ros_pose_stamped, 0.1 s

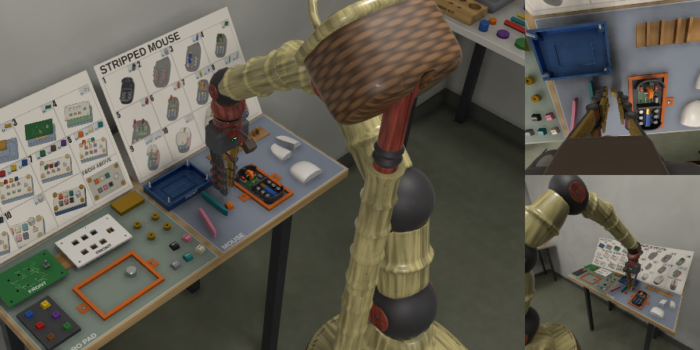R 613 4 42, 0 0 -100, 13 -99 0, 18. Base. Camera -541 790 1327, 59 -46 -67, -57 -82 6
pose: {position: {x: 0.6130, y: 0.0045, z: 0.0424}, orientation: {x: 0.998, y: 0.064, z: 0.000, w: 0.002}}
gripper: {position: 0.0178}
base: {forward: 0.0000, left: 0.0000, turn_left: 0.000}

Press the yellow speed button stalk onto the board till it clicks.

pose: {position: {x: 0.6129, y: 0.0047, z: 0.0418}, orientation: {x: 0.998, y: 0.064, z: 0.000, w: 0.002}}
gripper: {position: 0.0000}
